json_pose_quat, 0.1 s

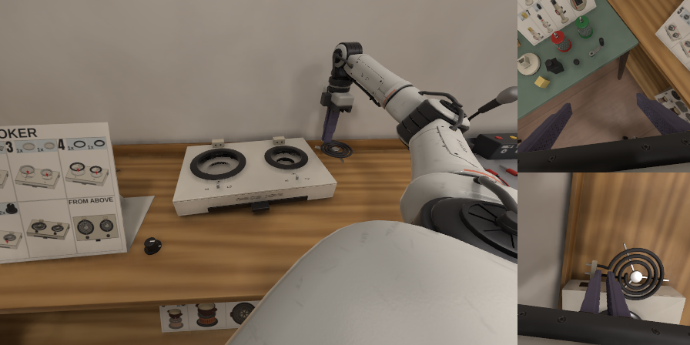R 361 -692 108, 1 -1 -100, -73 68 -1, 11. L 407 423 315, 34 17 -93, 35 -94 -4, 128. Base. Head -48 37. Camera 128 -65 427, 53 -59 -61, -74 -67 0
{"right": {"position": [0.361, -0.692, 0.108], "rotation": [0.001, -0.398, 0.917, -0.004], "gripper": 0.011}, "left": {"position": [0.407, 0.423, 0.315], "rotation": [0.054, -0.967, -0.171, -0.183], "gripper": 0.128}, "base": [0.000, 0.000, 0.000], "head": [-0.838, 0.651]}

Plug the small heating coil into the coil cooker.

{"right": {"position": [0.390, -0.651, 0.119], "rotation": [0.000, -0.418, 0.909, 0.000], "gripper": 0.017}, "left": {"position": [0.407, 0.424, 0.315]}}
